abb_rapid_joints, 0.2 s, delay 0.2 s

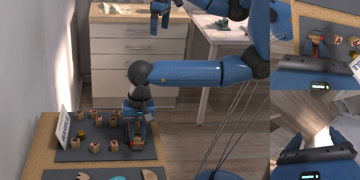R joints -9 16 97 0 -113 9, 514 -143 201, 0 0 -100, 0 100 0, 94. L joints 30 -12 99 0 -87 -84, 320 354 35, 0 0 -100, 81 59 0, 23. Torso joints 817. Base. Camera -34 998 651, 43 -74 -52, -85 -52 4
T_ROB_R: MoveAbsJ [-9.5,15.6,97.1,0.0,-112.7,9.5], vmax, fine, tool0;
T_ROB_R: g_MoveTo 94.0;
T_ROB_L: MoveAbsJ [30.0,-11.9,98.7,0.0,-86.8,-84.1], vmax, fine, tool0;
T_ROB_L: g_MoveTo 22.9;
Set_torso [816.8];
Set_base [0.0,0.0,0.0];

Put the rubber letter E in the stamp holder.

T_ROB_L: MoveAbsJ [29.9,-11.8,98.7,0.0,-86.7,-84.1], vmax, fine, tool0;
T_ROB_L: g_MoveTo 37.9;
Set_base [0.1,-0.1,0.0];
